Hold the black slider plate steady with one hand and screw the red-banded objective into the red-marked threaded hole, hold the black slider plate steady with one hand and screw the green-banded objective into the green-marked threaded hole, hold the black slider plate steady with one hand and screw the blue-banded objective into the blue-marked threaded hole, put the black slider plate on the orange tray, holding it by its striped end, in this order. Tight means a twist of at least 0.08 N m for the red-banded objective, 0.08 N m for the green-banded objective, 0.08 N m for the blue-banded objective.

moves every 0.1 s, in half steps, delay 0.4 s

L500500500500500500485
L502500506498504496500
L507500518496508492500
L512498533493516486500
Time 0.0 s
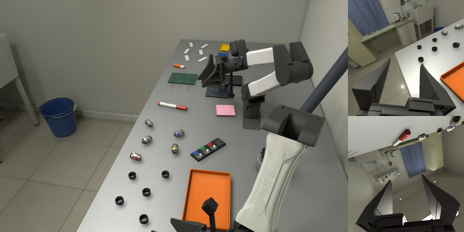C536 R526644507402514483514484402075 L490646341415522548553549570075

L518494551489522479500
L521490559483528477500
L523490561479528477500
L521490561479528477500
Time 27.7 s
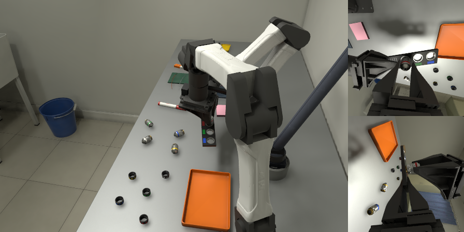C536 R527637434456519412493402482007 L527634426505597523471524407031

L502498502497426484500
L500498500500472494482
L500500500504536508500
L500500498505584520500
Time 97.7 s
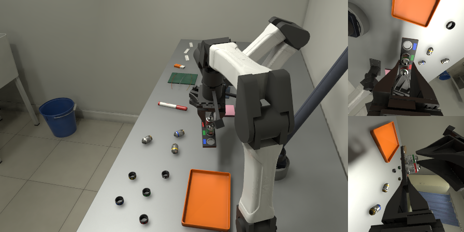C536 R527637434457521412491402481007 L526635417507597524400507501031

L504498500493382470500
L504498502493382470500
L502496502493382472500
L500496504493384472500
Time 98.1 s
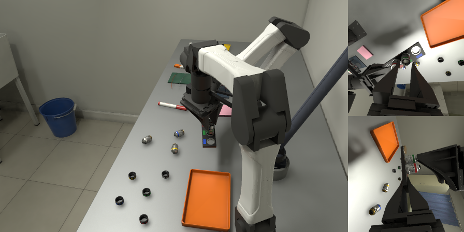C536 R527638434457521412491402481007 L526634417507597524433522429031

L500500504493390472500
L502514504495414478500
L504524504497440486500
L500520504498456492500
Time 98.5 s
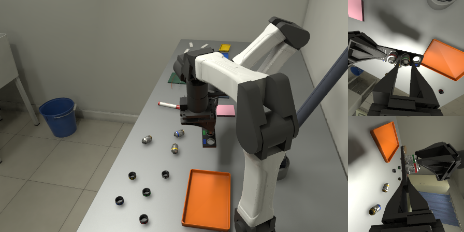C536 R527638434457521412491402481007 L527634417507597524510523403031

L500508502498470494482
L498500500502520506500
L498498498505576518500
R500486498 L502498498507610526500
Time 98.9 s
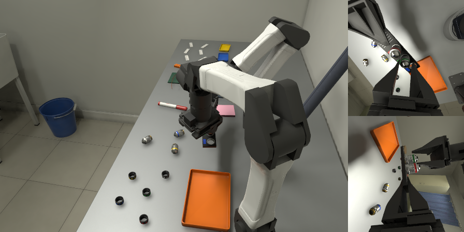C536 R527638434457521412491402481007 L527637418507597524562514423031

L504498498507618528500
R500486498498498508500 L502498496507616528500
R500486498 L500498496507616528500
L498498494507618528500
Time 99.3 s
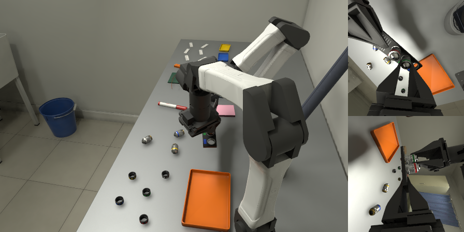C536 R527637434457521412492402481007 L527638418507597524540519411023

L498498494507618528500
L498498494505618528500
L498498494505618528500
L498498492505618530500
